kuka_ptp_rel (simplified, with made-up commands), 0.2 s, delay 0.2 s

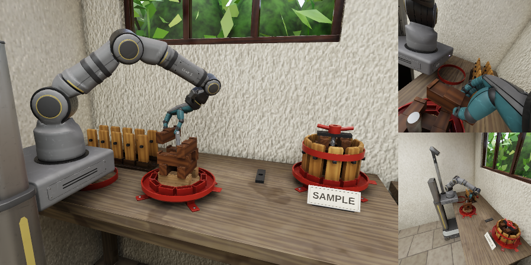R joints 59 45 20 76 7 99 -113, 330 -232 201, -42 7 -91, 17 99 0, 22, tips 13 21 104, 21 56 105, 6 56 105. Torso joints 582. Base. Camera -503 -668 444, 90 35 -26, 37 -93 0

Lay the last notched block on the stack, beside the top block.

PTP_REL {A1 0.12, A2 0.79, A3 -0.22, A4 -0.05, A5 -1.01, A6 -0.56, A7 -1.31}
GRIP(7.4)
